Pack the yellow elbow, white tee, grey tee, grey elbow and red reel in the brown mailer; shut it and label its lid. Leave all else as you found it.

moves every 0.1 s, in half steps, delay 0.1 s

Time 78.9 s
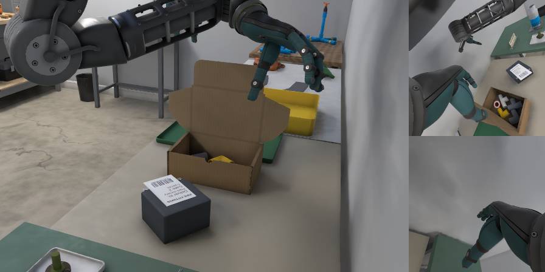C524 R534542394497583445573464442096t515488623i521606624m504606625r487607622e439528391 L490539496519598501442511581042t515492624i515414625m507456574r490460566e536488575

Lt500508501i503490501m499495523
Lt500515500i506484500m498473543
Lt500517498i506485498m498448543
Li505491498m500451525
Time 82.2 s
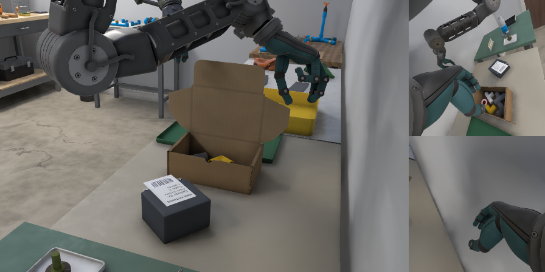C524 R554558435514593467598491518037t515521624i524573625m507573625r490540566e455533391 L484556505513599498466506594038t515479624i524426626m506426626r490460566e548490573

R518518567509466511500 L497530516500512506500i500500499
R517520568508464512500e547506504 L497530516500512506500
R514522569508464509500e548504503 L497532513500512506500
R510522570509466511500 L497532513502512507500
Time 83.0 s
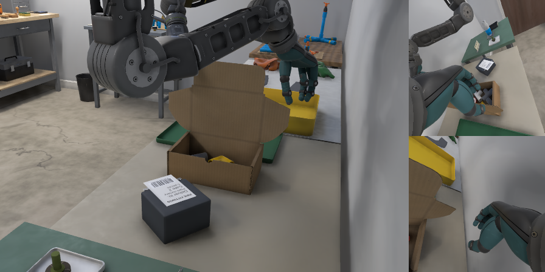C524 R560567464511598484579500561038t515520624i524573625m506573625r490540566e472534395 L483569511506600499481503598038t515480624i524427625m506427625r490460566e554491572

R495528575515468513500 L502526507502508507500
R493528574515470513500 L503522505502506504500
R494524561511474512500 L502516504500504503500
R495518549508482509500 L500512503500504503500
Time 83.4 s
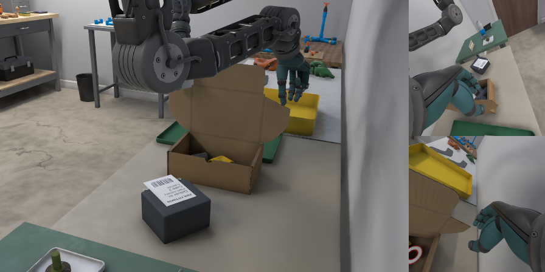C524 R559573481504600496563501578038t515520624i524573625m506573625r490540566e481534399 L483574512502600500487500599038t515480624i524427625m506427625r490460566e557491572

R496508526506490505500
L500502500
hold
hold
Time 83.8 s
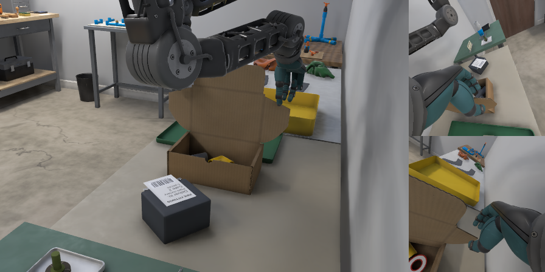C524 R558576488500600500555500583038t515520624i524573625m506573625r490540566e485533402 L483576513500600500489500599038t515480624i524427625m506427625r490460566e557491571

hold
R500500500
R502510501t500505500i500495500m500495500e509498492 L500508500t500496500i500504500m500505500
R503528503e522496484 L500520497502498501500
R504542501i500495500m500495500e522496484 L501528496t500496500m500505500
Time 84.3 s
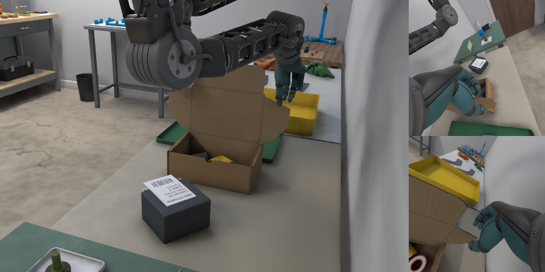C524 R558576488500600500555500583036t515521624i524572625m506572625r490540566e485533401 L483576513500600500489500599036t515479624i524427625m506428625r490460566e557491571

R503544497t500504500i500495500m500495500 L500530497t500496500i500503500m500505500
R500534500i500495500m500495500 L499530502i500503500m500505500
Rt500503500i500494500m500495500 L500528500t500497500i500504500m500505500
Rt500504500i500494500m500495500 L500522500t500496500i500503500m500505500
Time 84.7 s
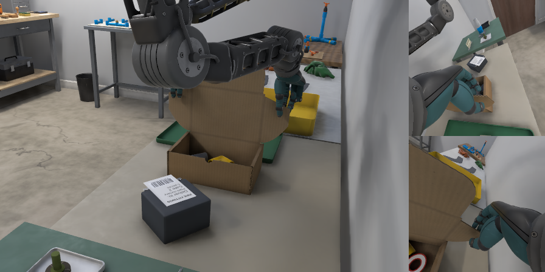C524 R559585488500600500555500583023t515527624i524565626m506565625r490540566e488533399 L483582512500600500488500599025t515474624i524432625m506435625r490460566e556494570

Ri500494500m500495500 Li500503500m500505500
Rt499504500i500494500m500495500 L502504501t500496500i500504500m500505500
Rt499504500i500494500m500495500 Lt500496500m500505500
Rt500504500i500494500m500494500 Lt500496500i500504500m500501500
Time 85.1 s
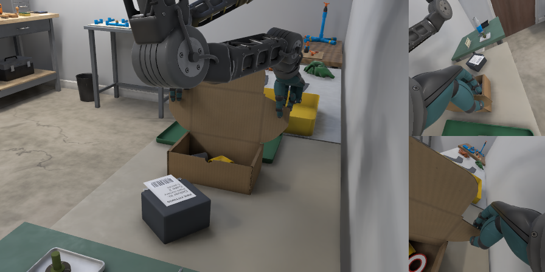C524 R559585488500600500555500583011t515531624i524557626m506558626r490540566e488533399 L483585512500600500488500599015t515469624i524437625m506441626r490460566e555495569

Rt500504500i500495499m500494499 Lt500496500i500504500
Rt500504500m500494499 Lt500496500i500504500
Rt500504500i500498500m500500499 Lt500496500i500504500
Rt500504499i499499500m499497499 Lt500501500i500504500
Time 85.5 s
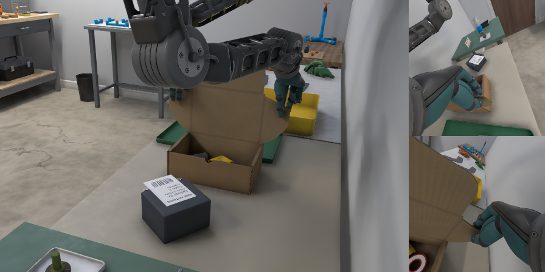C524 R559585488500600500555500583002t515535624i524551625m507553626r490540566e488533399 L483585512500600500488500599009t515465624i524441625m506442626r490460566e555495569

Rt502515494i498493497m499492496r500500498 Li500504500
Rt503525489i497488494m499486493r500500497 Li500504500
Rt504528487i497487494m499485491 Li500504500
R500500497500506500500t504528487i496487494m497484491r500500497 L501502498500494500500t500493498i499502499m500504498r500500499
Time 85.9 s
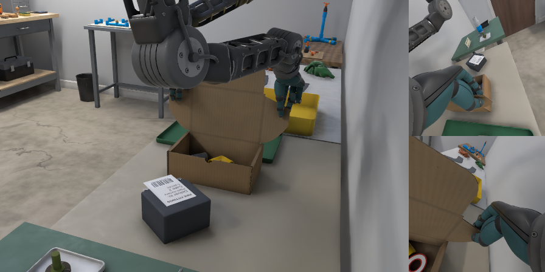C524 R558585488500600500555500583000t515538624i524549625m508552625r490540564e488533399 L483585512500600500488500599007t515466624i524446625m506441626r490460566e555495569

R498500493502516501500r500500497 L498502493500484497500t501481494i498506497m500510496r500500497
R495498488502526504500i493490495 L496502486501474496500t503471488i497510494m499514493
R493498486503532505500t505529486r500501497 L496500483501468496500t503472487i498511494m499515492r500500497
R493500486505536504500 L498500485502464494500i498511495r500500497
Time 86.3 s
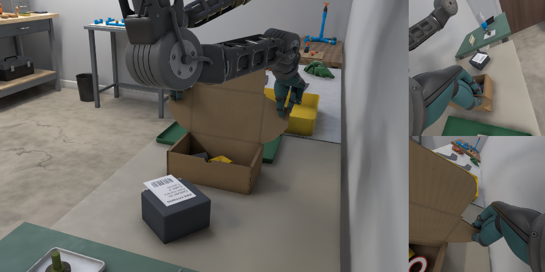C524 R558585486499600501564500577000t514538624i524548624m506552625r490540561e484533400 L482585511502600501478500598000t515461623i522450624m507443625r490460564e551497569

R491500486505536504500i500487494r500501497 L499500483502464494500
R488500484505536504500 L497500479502464494500t504475488i497510496r500500497
R486500485505536504500 L501500477504464493500
R482500484507536504500i502487494r500501499 L504500474505466491500m495515492r500499497
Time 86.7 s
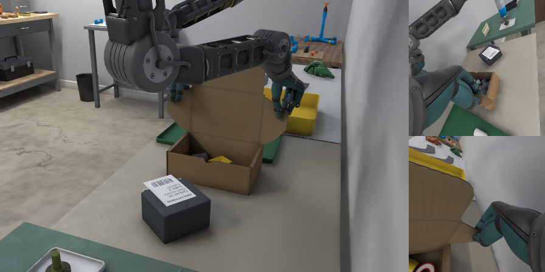C524 R556585483496600505581500558000t512538623i517548624m506552625r490541557e474534403 L482585508505600503454500589000t515460623i523451624m510444624r490460560e542500568

R476500485510536504500 L508502473508466491500
R471502482512534505500 L512502468509466489500t505474487r500499498
R465502485513534506500i496490496m498484491r500501499 L516502466511468488500m501513493r500499498
R461502487514534505500 L522502466512470489500i496511494m502510494
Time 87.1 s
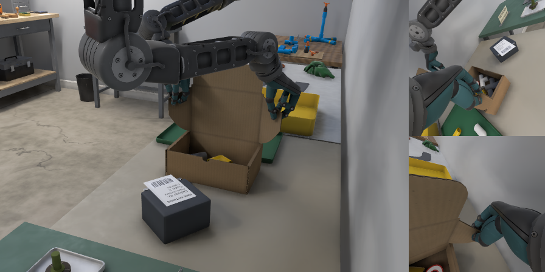C524 R552585480496599513594499535000t514538623i526547624m507552625r490542556e462534406 L483586502510599510433499574000t515461623i524450624m503446624r490459557e531503565

R460502491516532503500 L525502469512470489500t503473487i496513493m502508495r500499499
R461504495516532503500t506528487i495488494 L525504471512470489500m501506497
R465504501514534502500 L525504477514470491500
R469504502513532501500 L524504481511470494500t498472487i491514493m500501500
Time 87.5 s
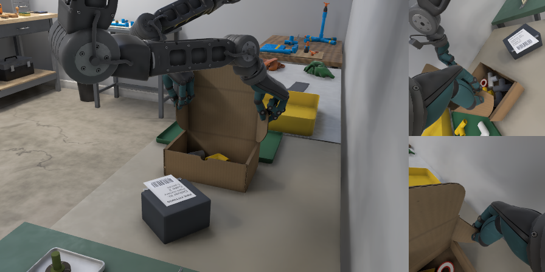C524 R545586477498597525599499511000t515538624i525550625m507550624r490543556e448531409 L488586496513597521418499557000t521462624i528449624m506451621r490457556e522506560

R473504503511528499500i494485492m498488493 L520506483508472494500
R482504503506520500500e467484519 L515506486505480497500t498472487i494516492
R490502502503510500500 Lt499478490m500501500
Lt498482492i500515493m500499500r500499500
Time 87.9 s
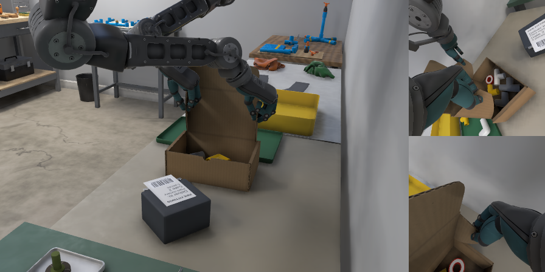C524 R540587477504595532600499490000t516537624i525551625m507549624r490543556e438527415 L491587493511595530408499539000t518460623i520446625m506450622r490457556e515507556

Lt494478490i493512494m500504497
L503502500t494474488i493513494m500506496
Rt502529486i494483492m497490494 Lt496474487i495515492
R496502502503494500500 L501504498504498498500i497516492
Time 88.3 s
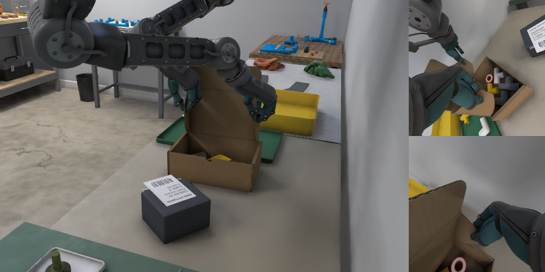C524 R540586477505595532599498488000t517538624i525551625m508549624r490543556e438527415 L492586493511595530408499538000t519461623i523447625m507451621r490456556e515507556

R493504499510490498500 L497506492510494495500
R491512486517492496500 L492514479517494493500t495483493i503512495m499501500
R488522474525496493500 L491522471525496493500
R489530467529494491500 L489530467528502493500t495480492i502514494m500502499
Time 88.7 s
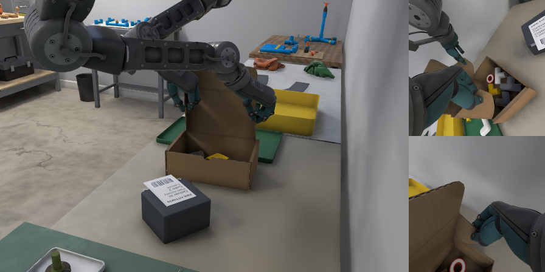C524 R539587477505592538600497492000t517538624i526551625m508549624r490543556e438528410 L491588492513592537406499535000t518461623i518447624m506452621r490456556e511509552

R491532465529492491500 L488534465529506494500t495477489i500515493m500504497e449516434
R494534468531490490500 L490536469531510495500t496474487m500505497e450512432
R494534471529488488500 L487538472530512497500t495473487m499504498
R498536472526488488500 L493540475527512497500t494471486i494511495m500502499
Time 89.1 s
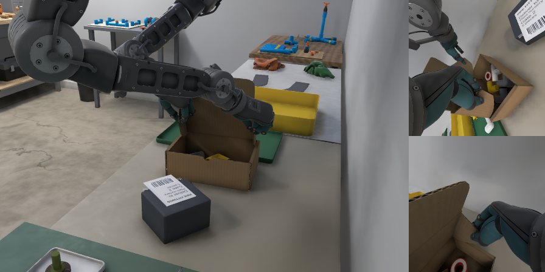C524 R538593471510582556600491496000t517538624i527551625m508549624r490543556e439529394 L488594486518581556407495537000t519463624i526449624m506453621r490456556e500513538

R500532476523490489500m497491495 L493538481525510498500i494510495
R502522483518492492500 L495528488517508499500
Ri492483492m499494497 Lt495473487i495513494m499504498
L503506500502502501500
